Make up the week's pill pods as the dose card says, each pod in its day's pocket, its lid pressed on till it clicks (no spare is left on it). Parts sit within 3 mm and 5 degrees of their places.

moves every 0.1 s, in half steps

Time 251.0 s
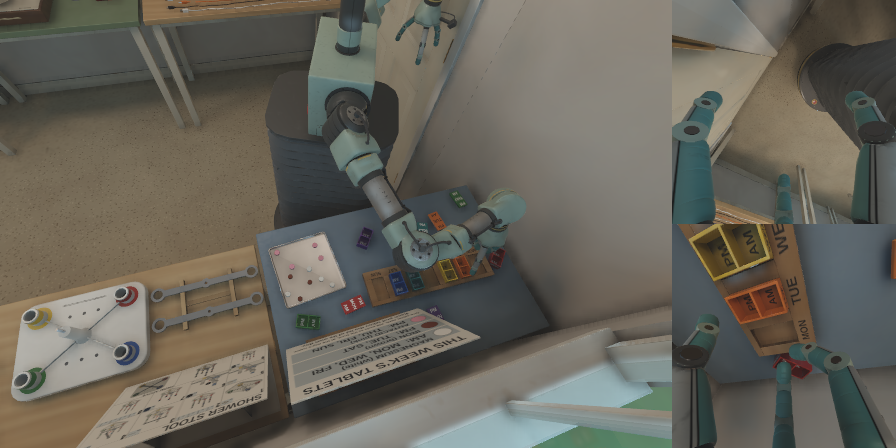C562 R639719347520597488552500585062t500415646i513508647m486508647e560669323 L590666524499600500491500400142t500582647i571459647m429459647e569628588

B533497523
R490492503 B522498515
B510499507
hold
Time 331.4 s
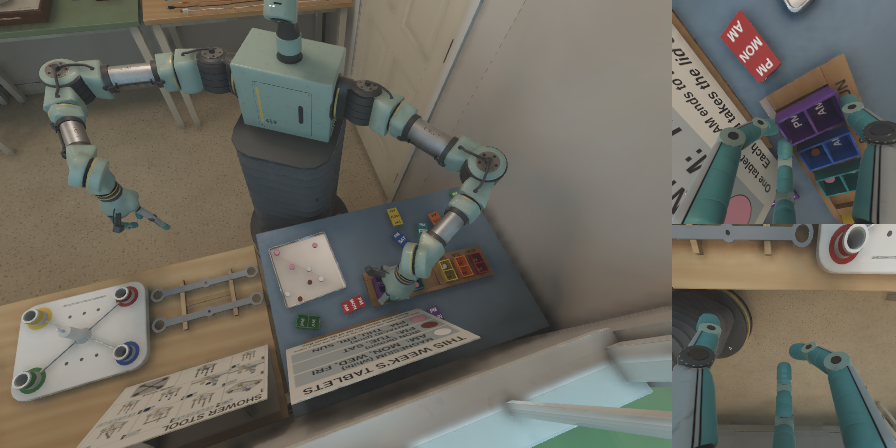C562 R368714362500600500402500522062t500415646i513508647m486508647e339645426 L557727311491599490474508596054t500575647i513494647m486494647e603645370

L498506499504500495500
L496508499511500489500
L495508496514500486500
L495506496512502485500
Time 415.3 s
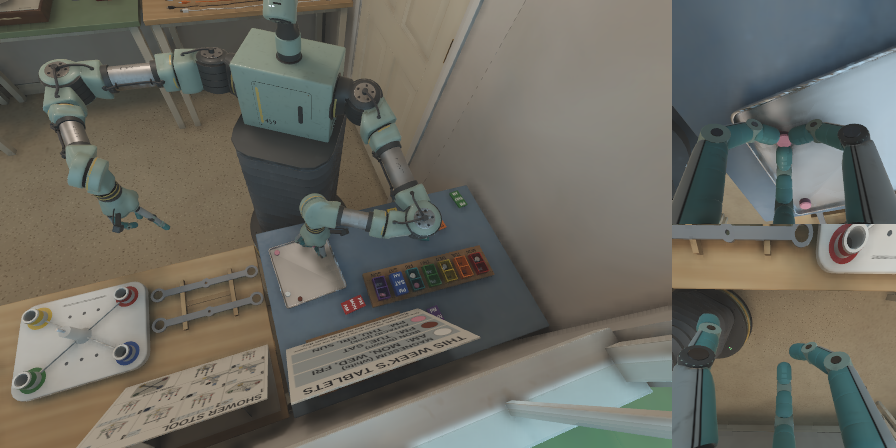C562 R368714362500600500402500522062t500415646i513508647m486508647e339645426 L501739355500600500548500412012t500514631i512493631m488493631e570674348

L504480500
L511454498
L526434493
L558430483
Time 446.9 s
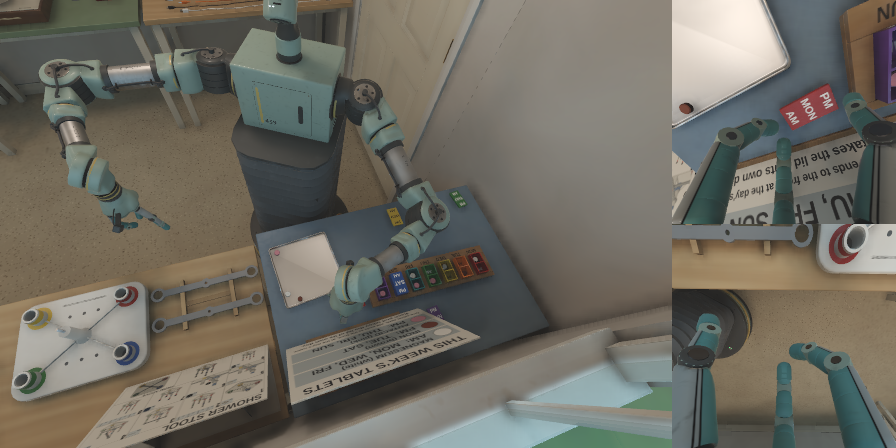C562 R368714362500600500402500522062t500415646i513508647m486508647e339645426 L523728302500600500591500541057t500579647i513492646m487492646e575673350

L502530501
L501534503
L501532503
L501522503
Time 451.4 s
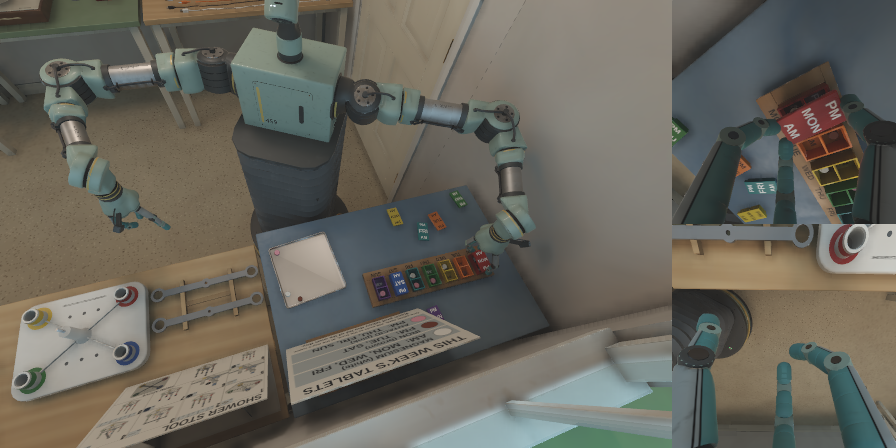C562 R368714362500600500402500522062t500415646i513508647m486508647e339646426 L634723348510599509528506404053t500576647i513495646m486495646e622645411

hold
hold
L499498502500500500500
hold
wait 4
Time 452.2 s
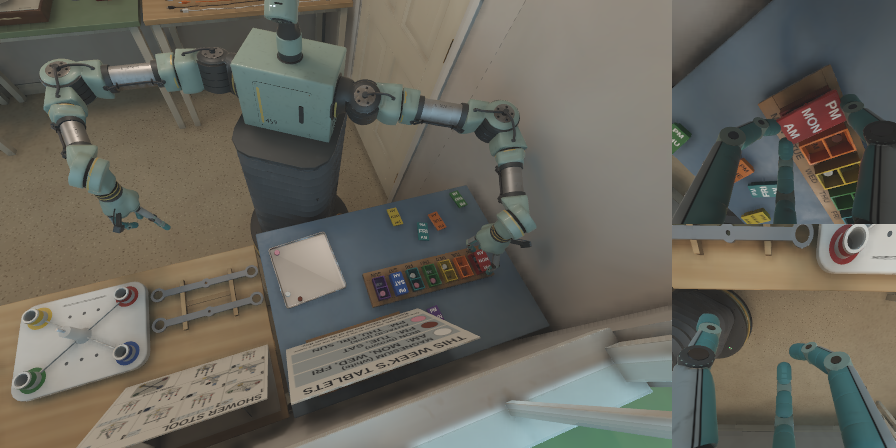C562 R368714362500600500402500522062t500415646i513508647m486508647e339646426 L635723349510599509527506404053t500576647i513495646m486495646e622645411

L497496503
hold
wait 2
L499500502500502500500
L497504503502504501500
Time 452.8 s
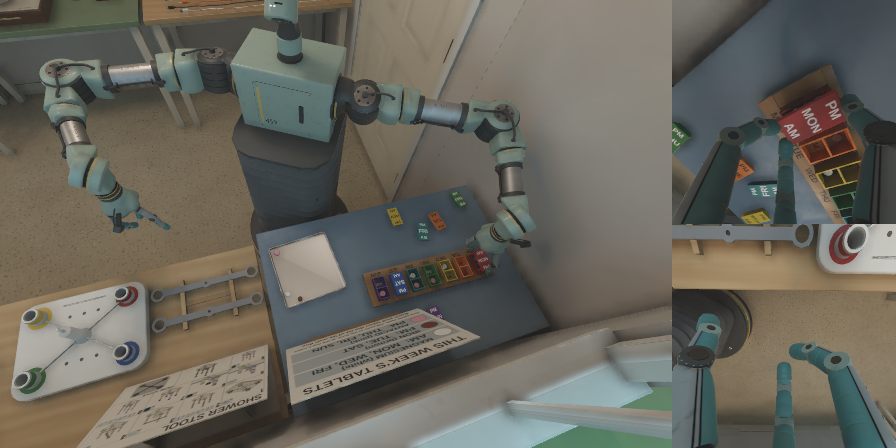C562 R368714362500600500402500522062t500415646i513508647m486508647e339646426 L635723349510599509527506404053t500576647i513495646m486495646e622645411

L497506503
L497508503
L499506502
L499506502
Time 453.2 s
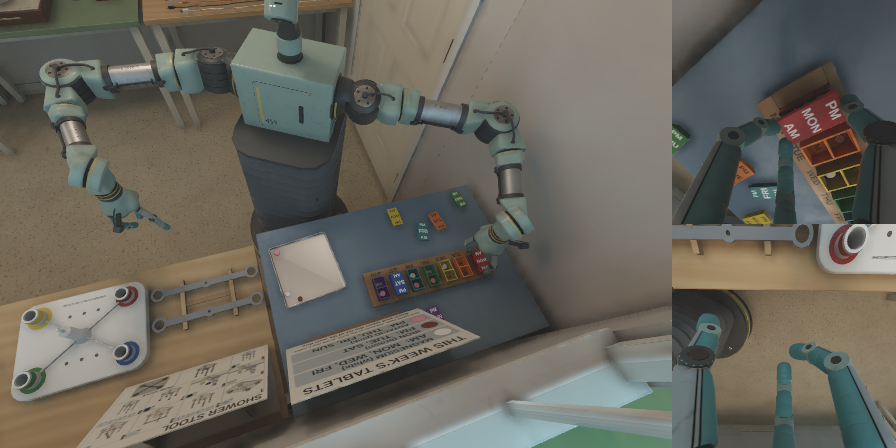C562 R368714362500600500402500522062t500415646i513508647m486508647e339646426 L635725349510599510525507403053t500576647i513495646m486495646e622645410

L498504499
L496502499
L496502499497500501500
L498502499496500505500
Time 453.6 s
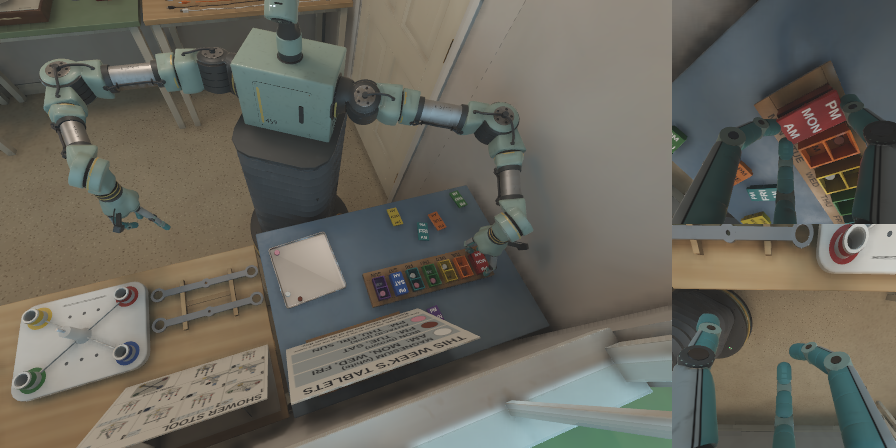C562 R368714362500600500402500522062t500415646i513508647m486508647e339646426 L634726348509599509525506403053t500576647i513495646m486495646e622645410

L501504503492500510500
L502504505488500515500
L504502506486500514500
L502500505487500512500e505502521
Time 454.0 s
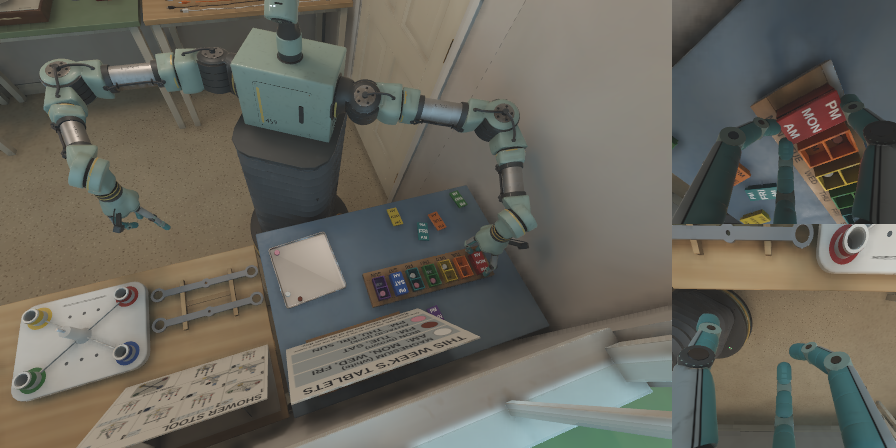C562 R368714362500600500402500522062t500415646i513508647m486508647e339646426 L635727349503600504525503403053t500576647i513495646m486495646e622645412

L500500504
hold
hold
hold
L499496502
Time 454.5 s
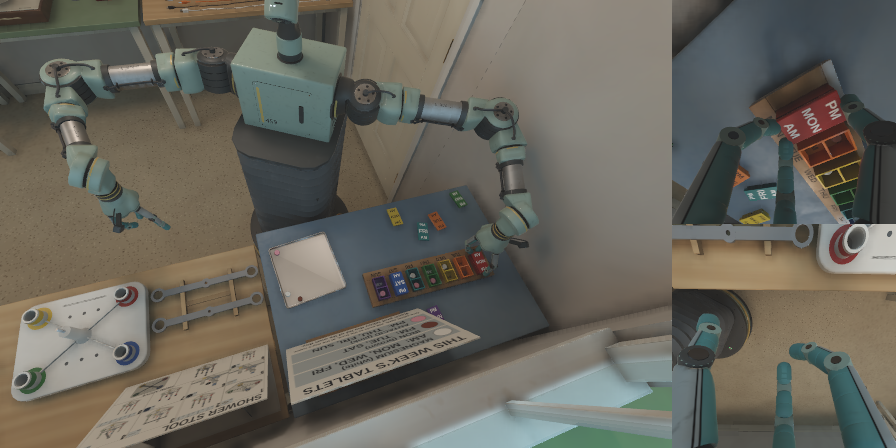C562 R368714362500600500402500522062t500415646i513508647m486508647e339646426 L635727349500600501525500403053t500576647i513495646m486495646e623645414

hold
Lt500505500i501495501m501495501
Lt500503501i502493502m501493502
Lt500503501i502491502m501491502
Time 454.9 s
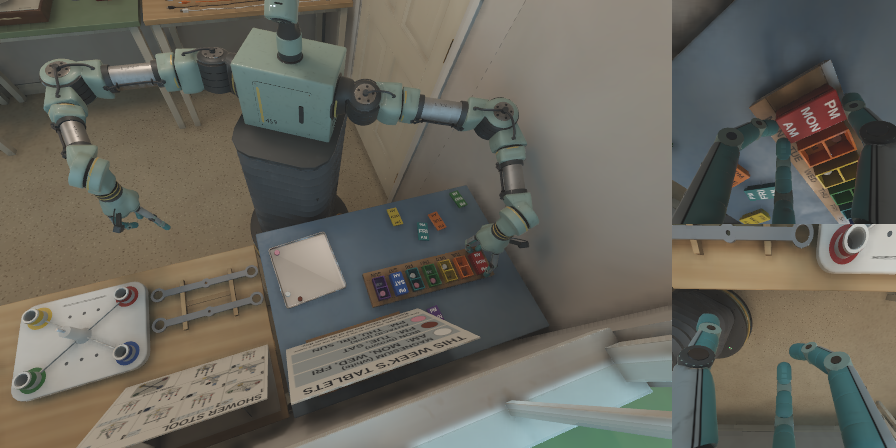C562 R368714362500600500402500522062t500415646i513508647m486508647e339646426 L635727349500600501525500403059t500579647i514490647m487490647e623645414

Lt500506499i501496501m500495501
Lt500502499i500502500m500502500
Lt500499499i499505499m499505499
hold
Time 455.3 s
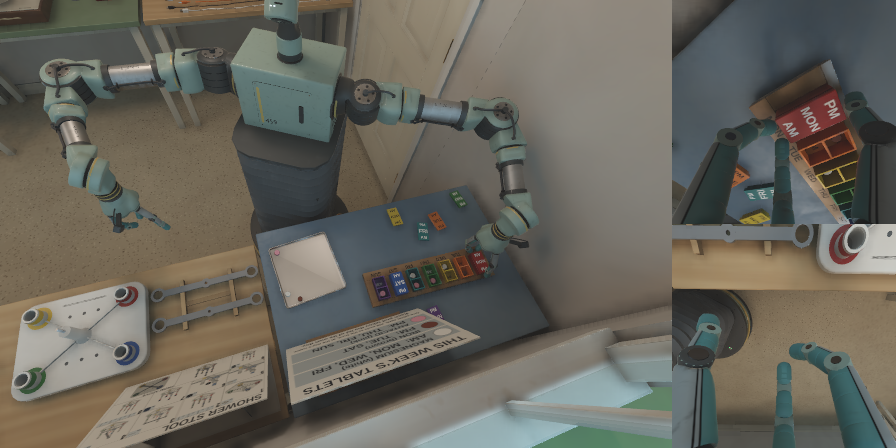C562 R368714362500600500402500522062t500415646i513508647m486508647e339646426 L635727349500600501525500403060t500580647i514491647m487491647e623645414

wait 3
L499498504
L498496506
L498490506
L499482504
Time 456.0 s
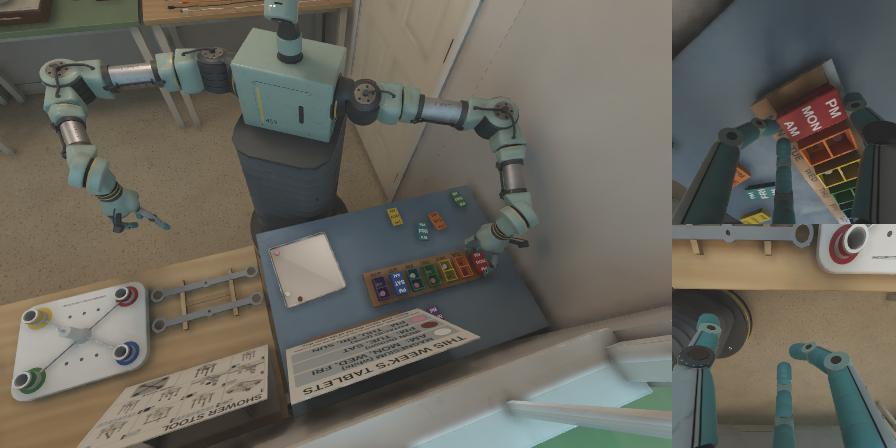C562 R368714362500600500402500522062t500415646i513508647m486508647e339646426 L635727349500600501525500403058t500580647i514492647m487492647e623645414

L499476502
L501474496
L506478479499498502500
L511486459
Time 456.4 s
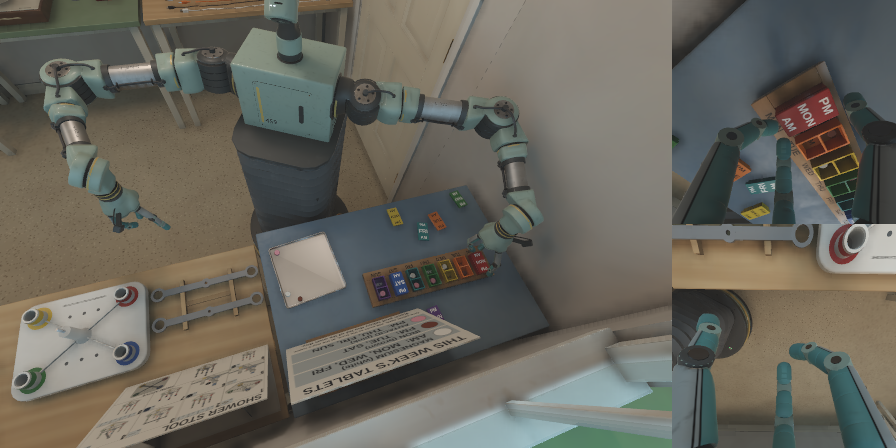C562 R368714362500600500402500522062t500415646i513508647m486508647e339646426 L635724348500600500525500403058t500580647i514492647m487492647e623645415

L514494447
L514502447500498500500
L509506460
L504510478
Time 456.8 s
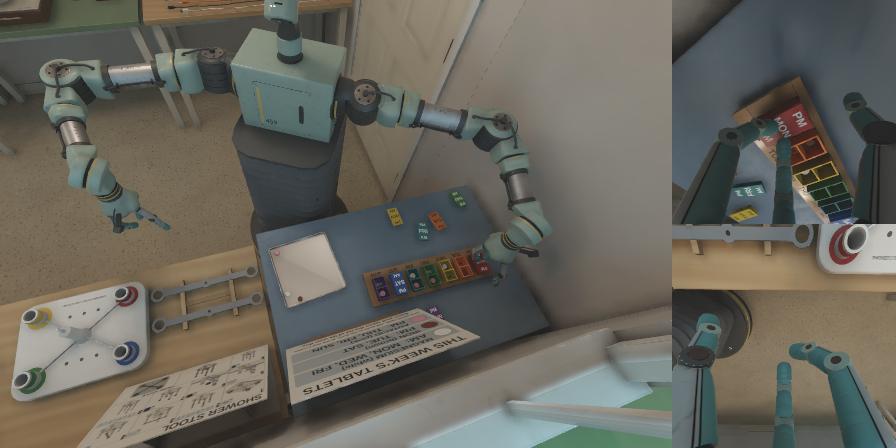C562 R368714362500600500402500522062t500415646i513508647m486508647e339646426 L637724339499600501526501404058t500580647i514492647m487492647e621648406

L503514493
L500516500
L499520502i500501500m500501500
L500524500
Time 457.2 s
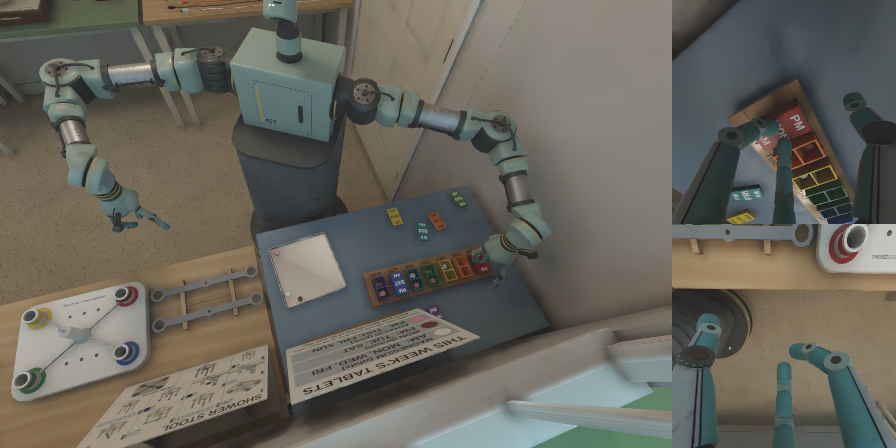C562 R367714362500600500402500522062t500415646i513508647m486508647e339645426 L638725339500600500527500404057t500580647i513493646m487493646e621649405

L500522500
L500520500i500499502m500499501
L501508498i500498502m500498502
L501496498i500497503m500497503
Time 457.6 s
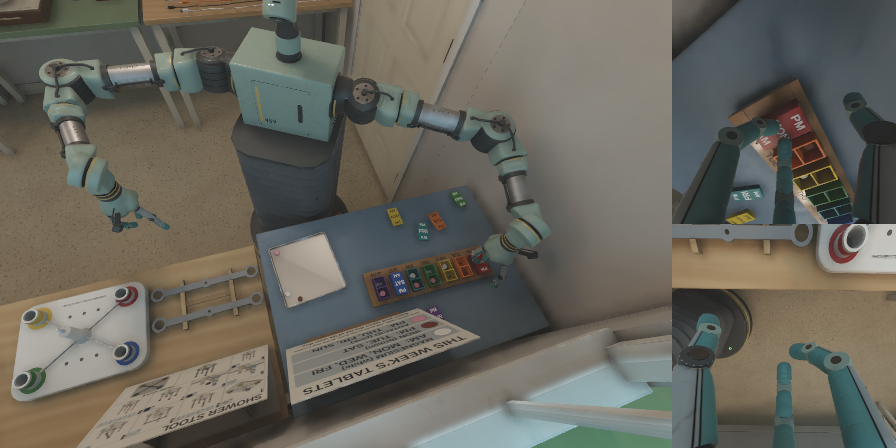C562 R367715362500600500402500522062t500415646i513508647m486508647e339646426 L638725339500600500527500404057t500580647i513493646m487493646e621649404

L501484498
L499474502i500500499m499500500
L499474504m499501498
L499478504498500499500
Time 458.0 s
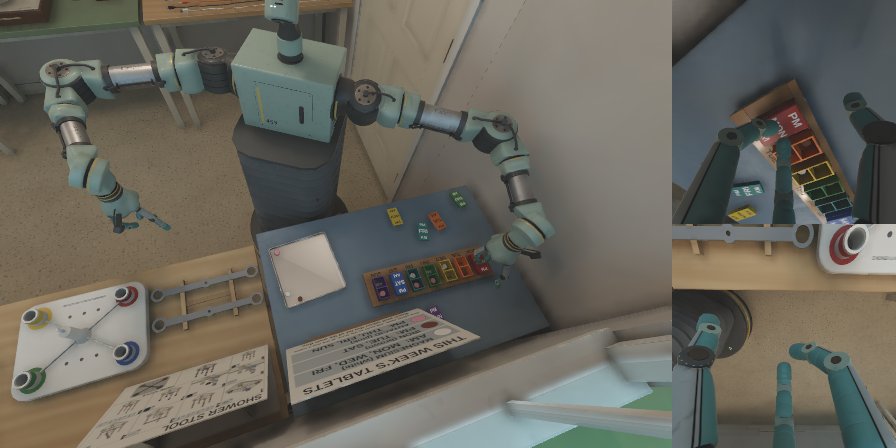C562 R368714362500600500402500522062t500415646i513508647m486508647e339646426 L638723338500600500526501404057t500580647i513492646m487492646e621648405

Li501500500m500500499
Li500500501m500500501
L499496502m500500501
hold
Lt500504500
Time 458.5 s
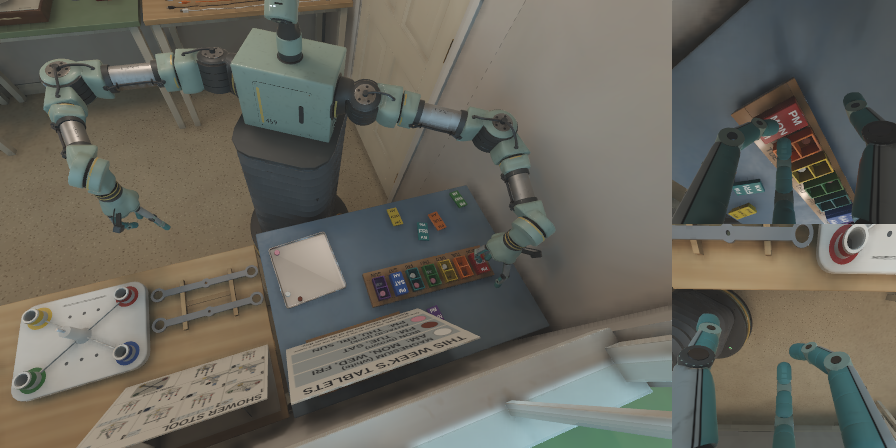C562 R368714362500600500402500522062t500415646i513508647m486508647e339646426 L638722338500600500526500404058t500580647i513492647m487492647e621648406

hold
Lt500504500
hold
hold
hold
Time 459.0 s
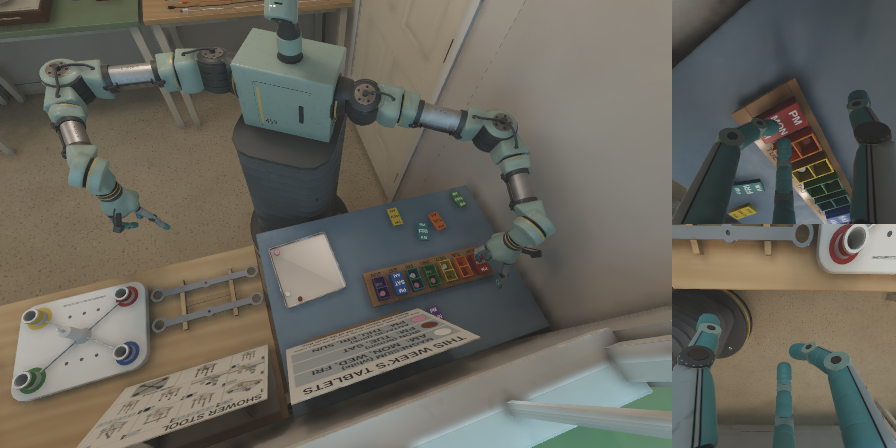C562 R368714362500600500402500522062t500415646i513508647m486508647e339646426 L638722339500600500526500404061t500585646i513492647m487492647e621648406

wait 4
L494496498
L486496492
L462496475500498500500
L435496456500496500500
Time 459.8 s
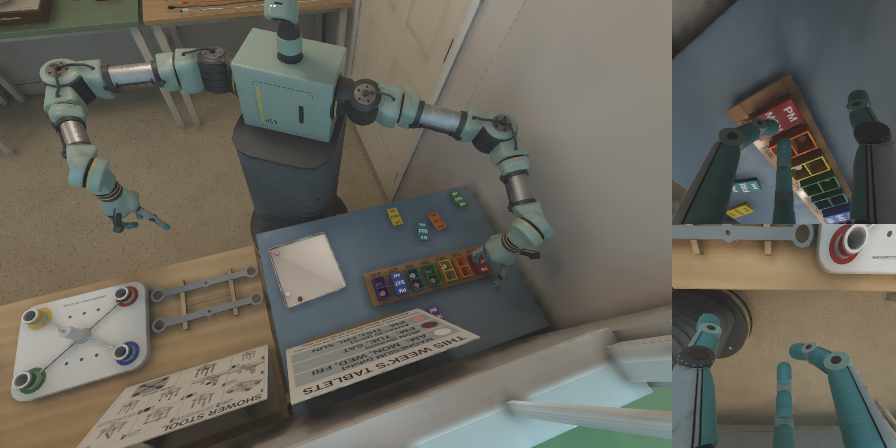C562 R368714362500600500402500522062t500415646i513508647m486508647e339646426 L635722336500600500527500404061t500585646i513492647m487492647e621648405

L402496433500494500500
L378498415500492500500
L362496402500492500500
L359498399500492500500
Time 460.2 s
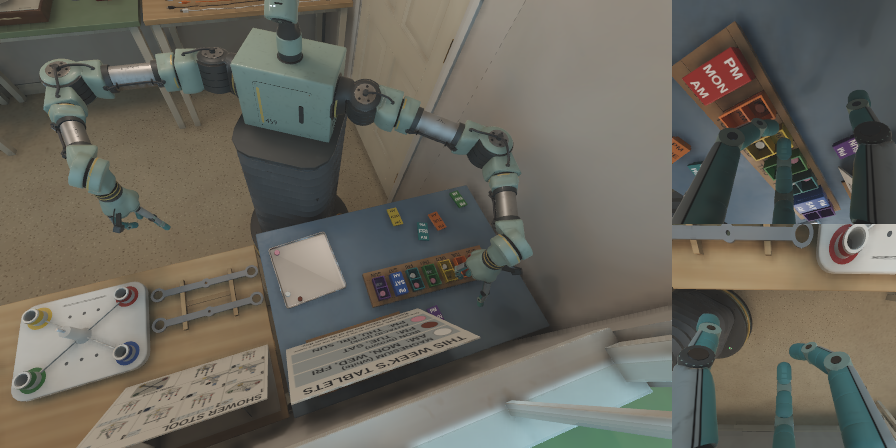C562 R368714362500600500402500522062t500415646i513508647m486508647e339646426 L616722322500600500531500405061t500585646i513492647m487492647e618652394

L362500402498492499500
L372508410498492499500e442526399
L395518428498492499500
L424528447
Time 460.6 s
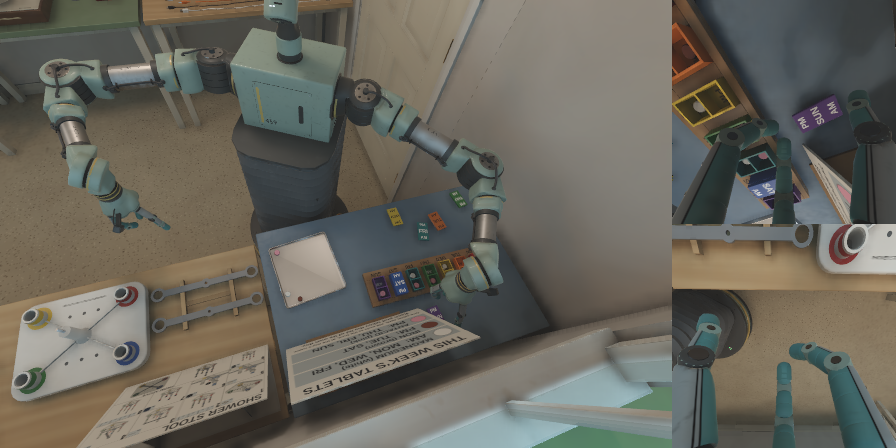C562 R368714362500600500402500522062t500415646i513508647m486508647e339645426 L597724308500600500535500406061t500585646i513492647m487492647e610657379

L456528470
L477522487
hold
hold
